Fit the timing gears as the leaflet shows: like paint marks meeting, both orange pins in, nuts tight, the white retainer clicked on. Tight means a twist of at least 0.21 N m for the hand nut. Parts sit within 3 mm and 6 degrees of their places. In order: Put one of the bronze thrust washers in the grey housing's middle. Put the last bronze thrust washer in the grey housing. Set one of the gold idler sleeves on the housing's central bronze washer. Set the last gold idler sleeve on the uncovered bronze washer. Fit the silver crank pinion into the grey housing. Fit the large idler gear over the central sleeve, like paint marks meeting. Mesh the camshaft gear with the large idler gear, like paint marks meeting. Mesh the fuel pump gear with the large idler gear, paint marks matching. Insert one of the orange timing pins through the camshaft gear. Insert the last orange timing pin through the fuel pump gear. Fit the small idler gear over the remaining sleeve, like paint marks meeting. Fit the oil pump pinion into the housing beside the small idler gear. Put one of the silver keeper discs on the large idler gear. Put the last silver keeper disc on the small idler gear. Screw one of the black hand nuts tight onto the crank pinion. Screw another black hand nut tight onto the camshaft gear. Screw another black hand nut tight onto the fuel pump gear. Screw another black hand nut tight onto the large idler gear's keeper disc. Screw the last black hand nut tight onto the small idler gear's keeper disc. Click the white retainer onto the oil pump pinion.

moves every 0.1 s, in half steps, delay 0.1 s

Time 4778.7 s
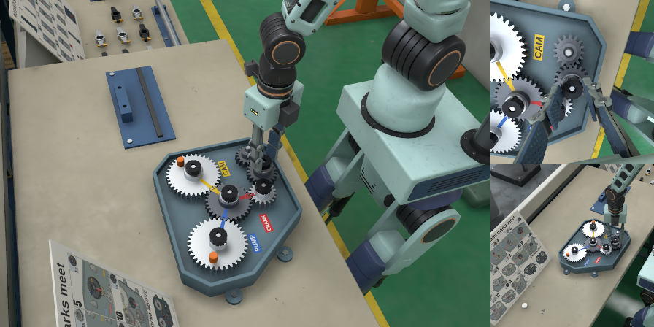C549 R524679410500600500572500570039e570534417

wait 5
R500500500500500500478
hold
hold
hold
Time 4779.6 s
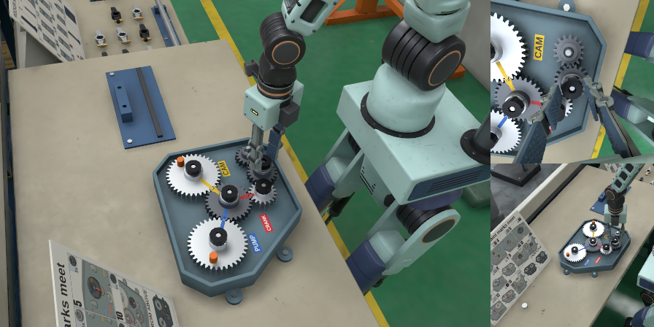C549 R524679410500600500572500570033e570534417

hold
hold
hold
hold
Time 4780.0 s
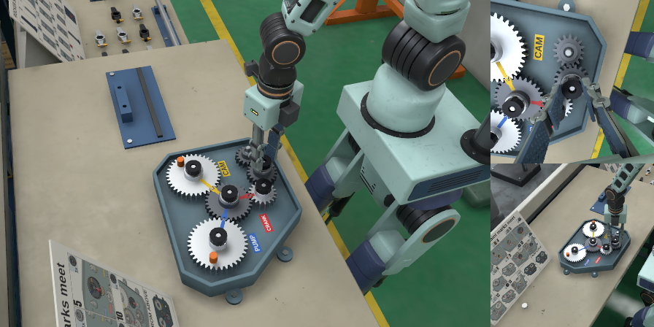C549 R524679410500600500572500570031e570534417

hold
hold
hold
R500500500500500500515
R500500500500500500509
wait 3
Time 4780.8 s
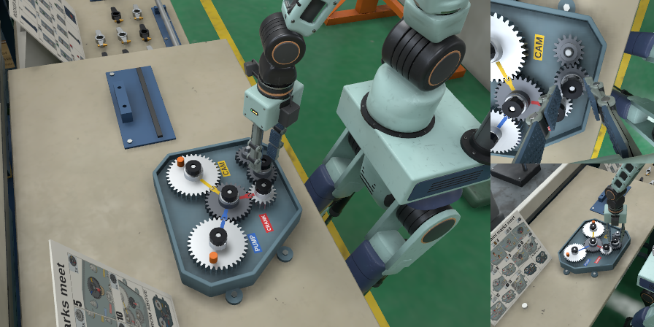C549 R524679410500600500572500570041e570534417

hold
hold
hold
R500500500500500500478
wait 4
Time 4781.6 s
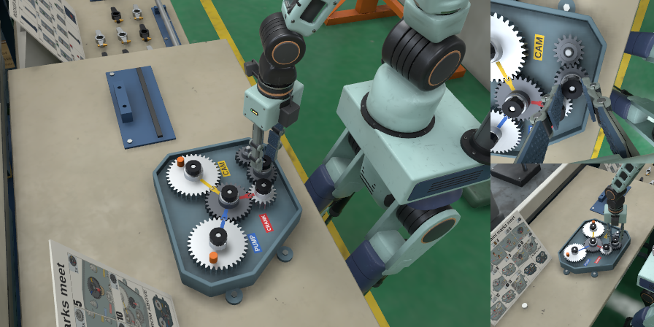C549 R524679410500600500572500570032e570534417

hold
hold
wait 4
R500500500500500500515
R500500500500500500509
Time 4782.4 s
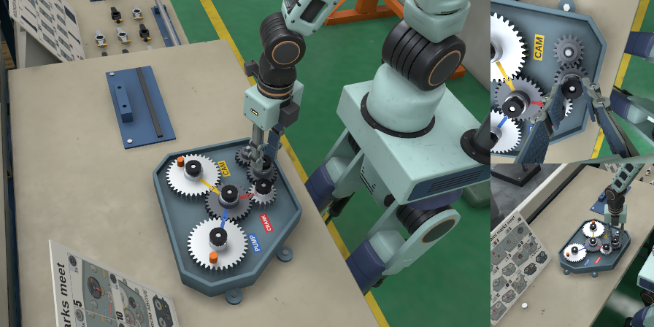C549 R524679410500600500572500570031e570534417

hold
hold
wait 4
R500500500500500500478
hold
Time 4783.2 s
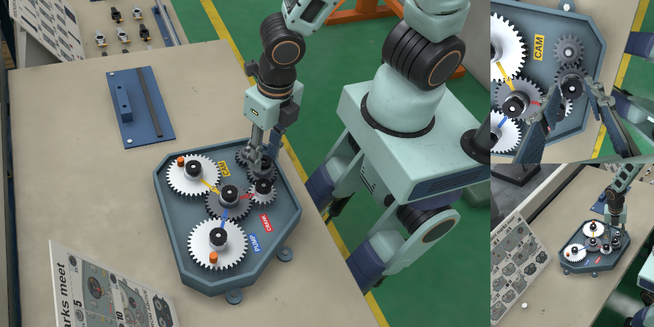C549 R524679410500600500572500570040e570534417

hold
hold
hold
hold
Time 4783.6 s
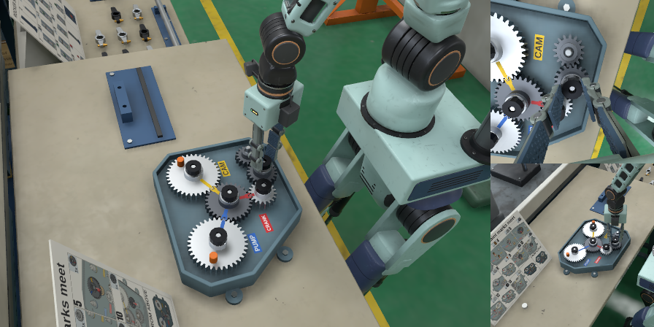C549 R524679410500600500572500570032e570534417

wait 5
R500500500500500500515
R500500500500500500509
hold
hold
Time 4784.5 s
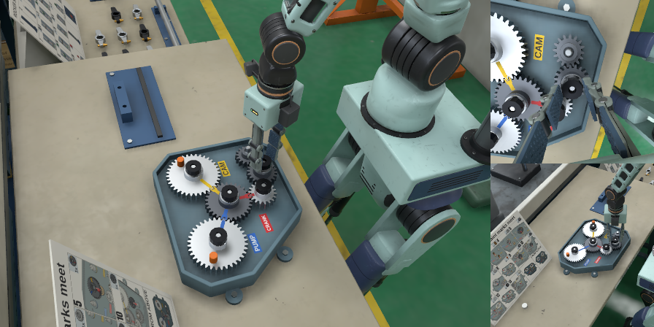C549 R524679410500600500572500570040e570534417

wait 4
R500500500500500500478
hold
hold
hold
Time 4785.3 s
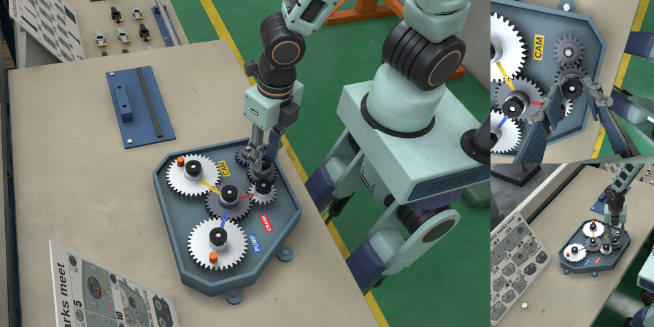C549 R524679410500600500572500570033e570534417

hold
hold
hold
hold
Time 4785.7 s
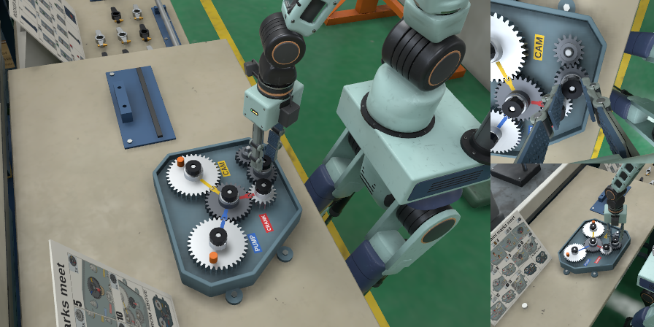C549 R524679410500600500572500570031e570534417

hold
hold
hold
R500500500500500500514
R500500500500500500509
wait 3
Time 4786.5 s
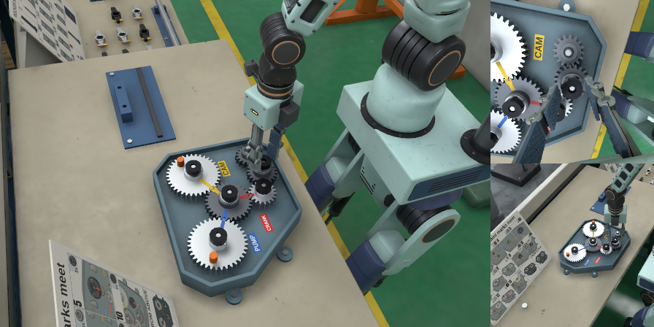C549 R524679410500600500572500570041e570534417

hold
hold
hold
R500500500500500500478
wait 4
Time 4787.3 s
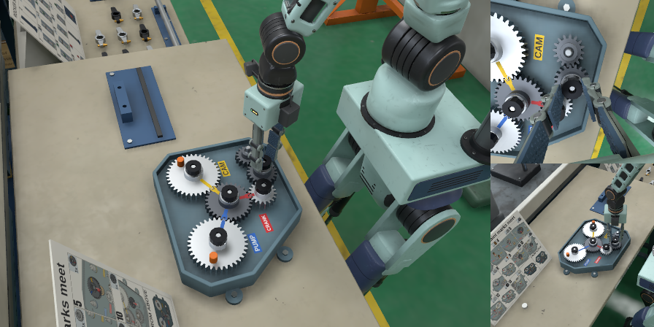C549 R524679410500600500572500570032e570534417

hold
hold
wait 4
R500500500500500500514
R500500500500500500509
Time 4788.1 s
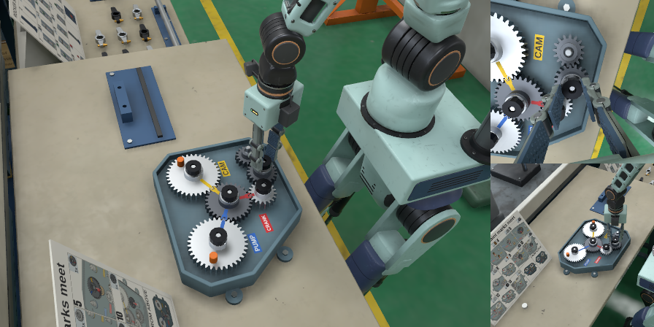C549 R524679410500600500572500570031e570534417

hold
hold
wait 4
R500500500500500500478
hold
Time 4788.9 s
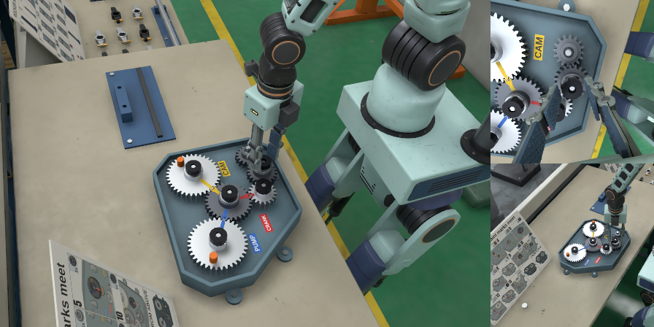C549 R524679410500600500572500570040e570534417

hold
hold
hold
hold
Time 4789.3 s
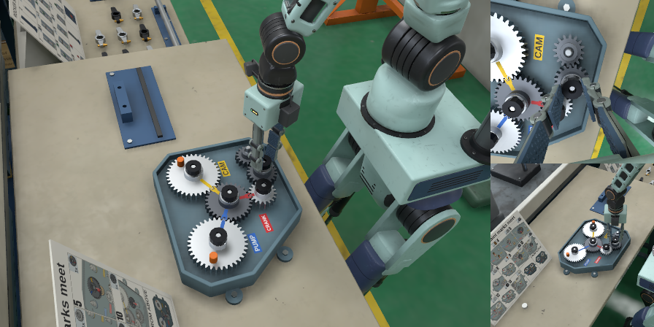C549 R524679410500600500572500570032e570534417

hold
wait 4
R500500500500500500515
R500500500500500500509
hold
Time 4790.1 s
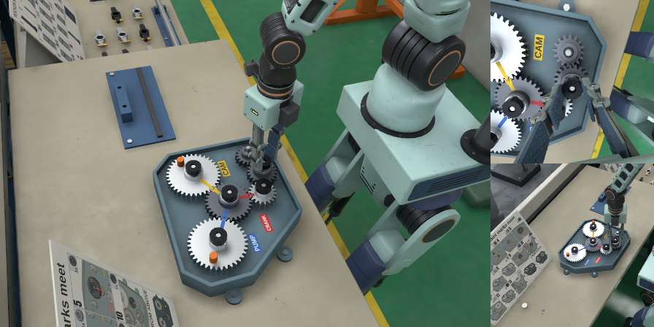C549 R524679410500600500572500570032e570534417

hold
hold
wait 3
R500500500500500500478
hold
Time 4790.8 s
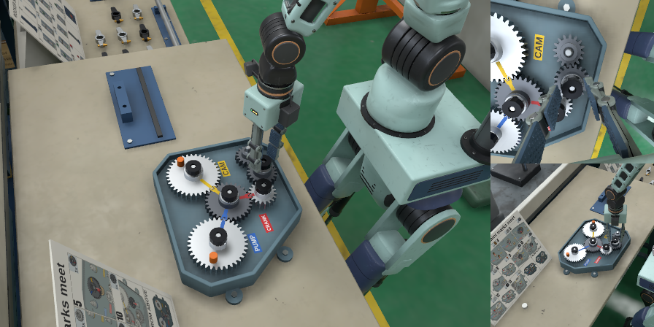C549 R524679410500600500572500570041e570534417

hold
hold
hold
hold
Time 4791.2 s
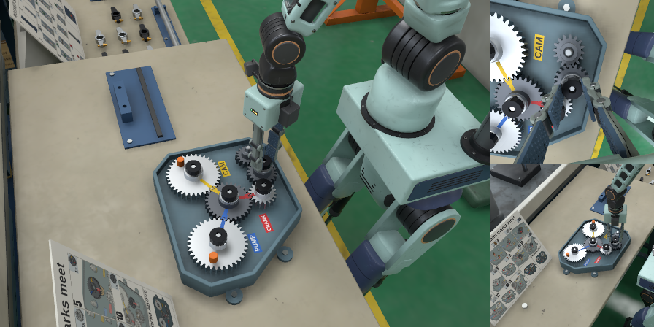C549 R524679410500600500572500570032e570534417

hold
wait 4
R500500500500500500515
R500500500500500500509
hold
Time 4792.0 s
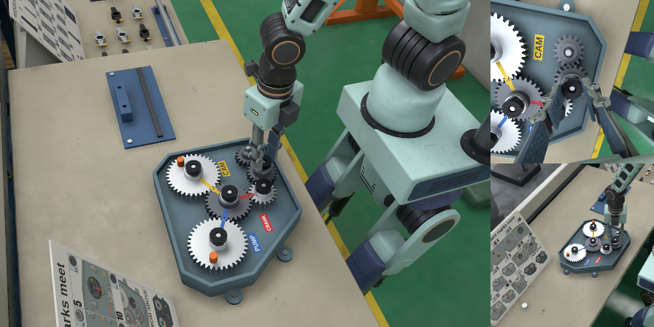C549 R524679410500600500572500570035e570534417

hold
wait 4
R500500500500500500478
hold
hold
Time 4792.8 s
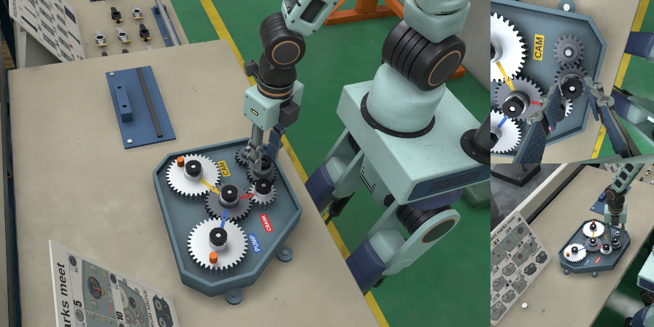C549 R524679410500600500572500570035e570534417

hold
hold
hold
hold
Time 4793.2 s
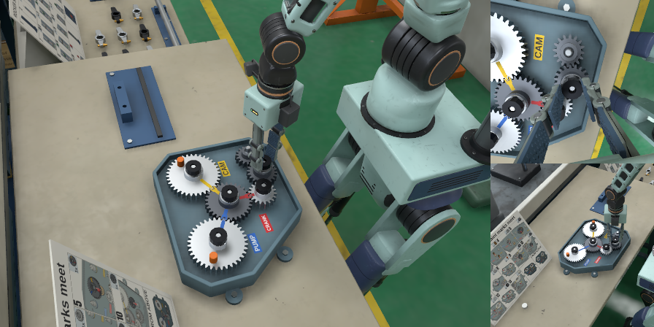C549 R524679410500600500572500570031e570534417

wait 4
R500500500500500500515
R500500500500500500509
hold
hold
hold
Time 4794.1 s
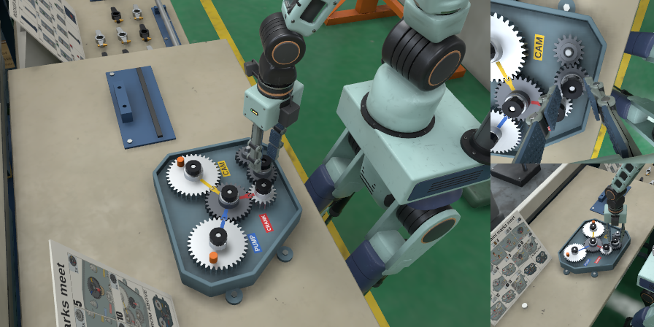C549 R524679410500600500572500570041e570534417

hold
hold
hold
R500500500500500500478
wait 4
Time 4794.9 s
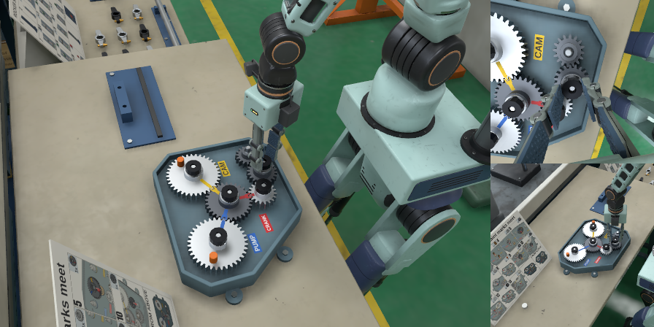C549 R524679410500600500572500570032e570534417

hold
hold
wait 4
R500500500500500500514
R500500500500500500509
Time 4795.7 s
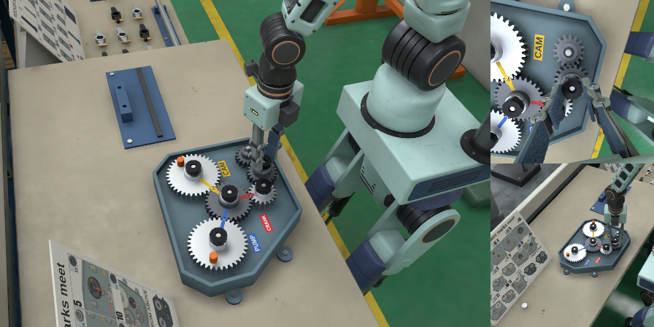C549 R524679410500600500572500570031e570534417

hold
hold
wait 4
R500500500500500500478
hold
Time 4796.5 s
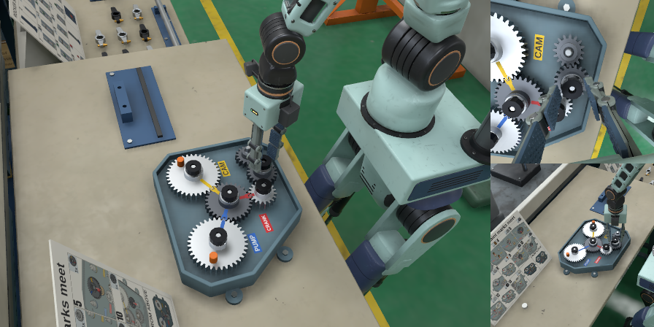C549 R524679410500600500572500570041e570534417

hold
hold
hold
hold
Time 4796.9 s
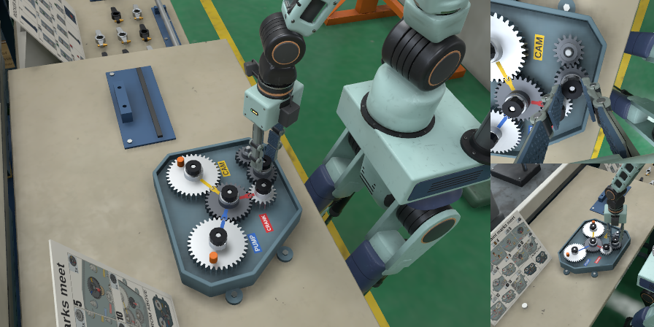C549 R524679410500600500572500570032e570534417

hold
hold
hold
hold
hold
R500500500500500500514
R500500500500500500509
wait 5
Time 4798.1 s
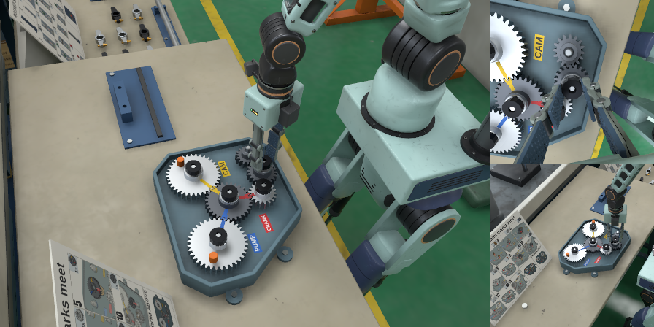C549 R524679410500600500572500570035e570534417

hold
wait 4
R500500500500500500478
hold
hold
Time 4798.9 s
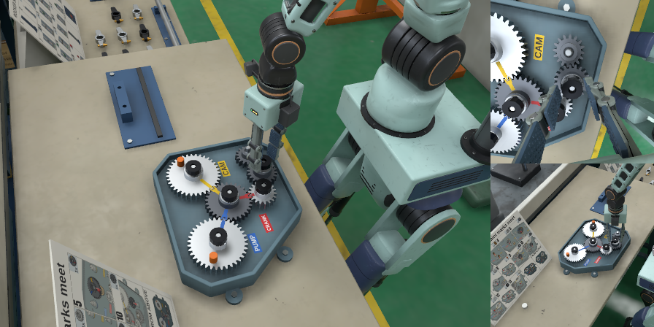C549 R524679410500600500572500570038e570534417

hold
hold
hold
hold
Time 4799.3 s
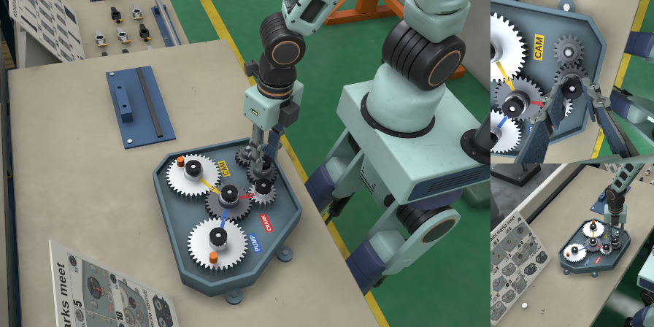C549 R524679410500600500572500570031e570534417

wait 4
R500500500500500500514
R500500500500500500509
hold
hold
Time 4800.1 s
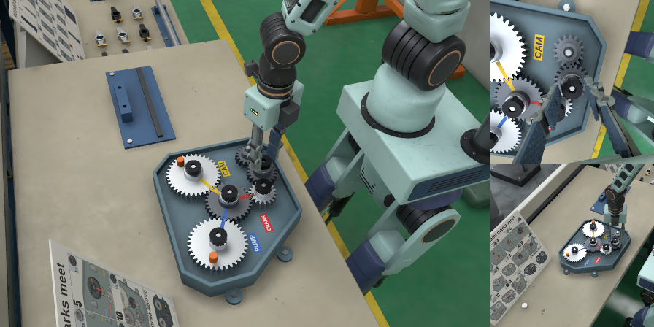C549 R524679410500600500572500570041e570534417

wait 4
R500500500500500500478
hold
hold
hold
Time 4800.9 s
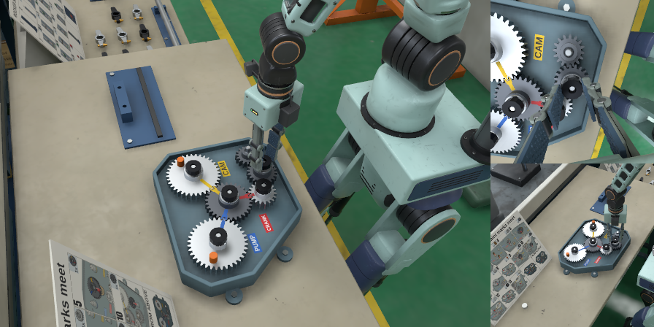C549 R524679410500600500572500570032e570534417

hold
hold
hold
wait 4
R500500500500500500514
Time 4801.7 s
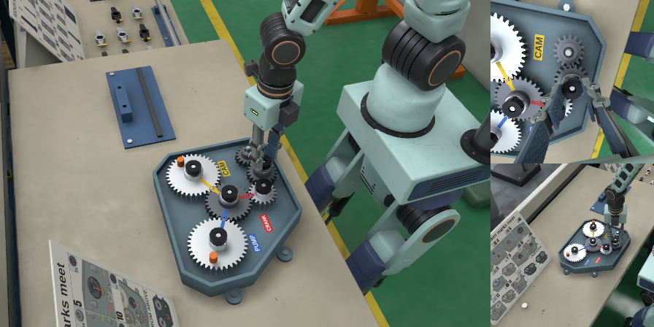C549 R524679410500600500572500570031e570534417

R500500500500500500509
hold
hold
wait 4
R500500500500500500478
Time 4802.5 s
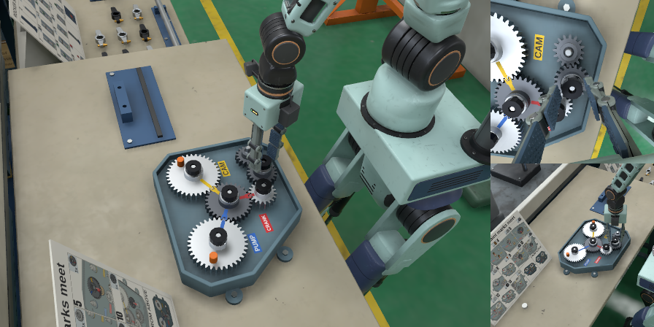C549 R524679410500600500572500570041e570534417

hold
hold
hold
hold
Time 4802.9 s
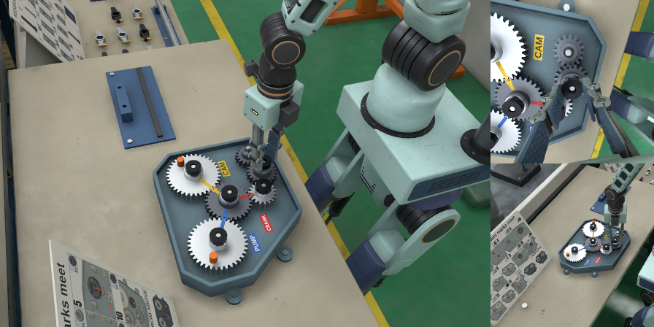C549 R524679410500600500572500570032e570534417

hold
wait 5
R500500500500500500515
R500500500500500500509
hold
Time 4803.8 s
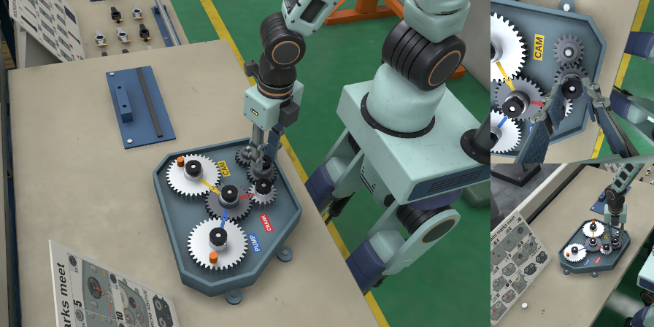C549 R524679410500600500572500570032e570534417

hold
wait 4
R500500500500500500478
hold
hold
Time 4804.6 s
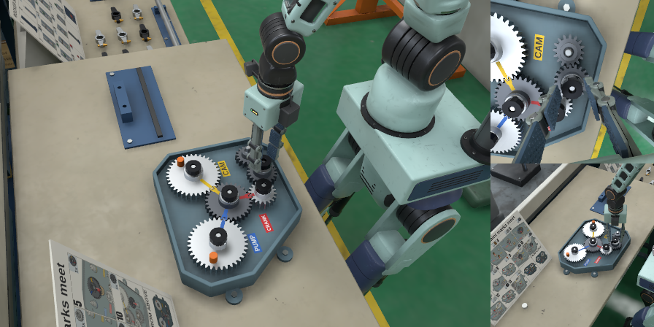C549 R524679410500600500572500570038e570534417

hold
hold
hold
hold
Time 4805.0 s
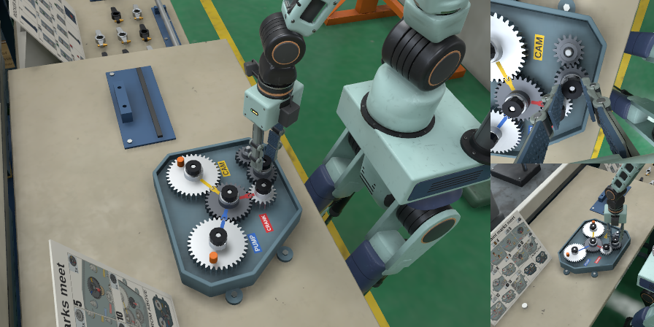C549 R524679410500600500572500570031e570534417

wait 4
R500500500500500500515
R500500500500500500509
hold
hold
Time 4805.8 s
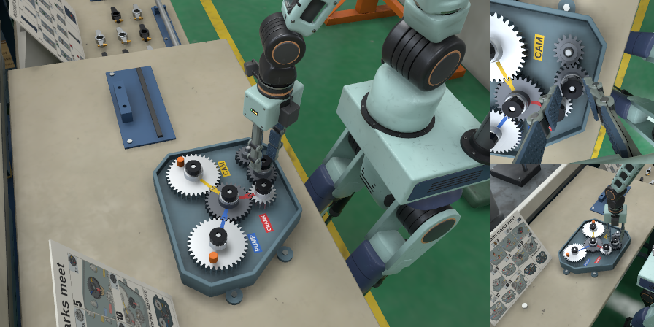C549 R524679410500600500572500570043e570534417

hold
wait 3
R500500500500500500478
hold
hold
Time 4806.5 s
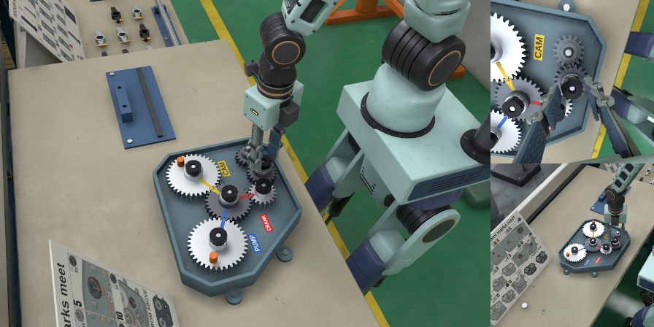C549 R524679410500600500572500570035e570534417

hold
hold
hold
hold
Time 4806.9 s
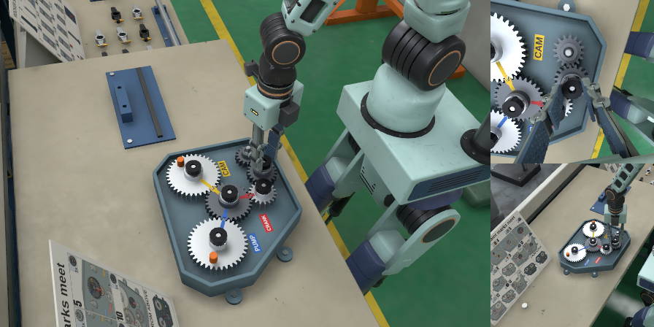C549 R524679410500600500572500570031e570534417

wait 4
R500500500500500500514
R500500500500500500509
hold
hold
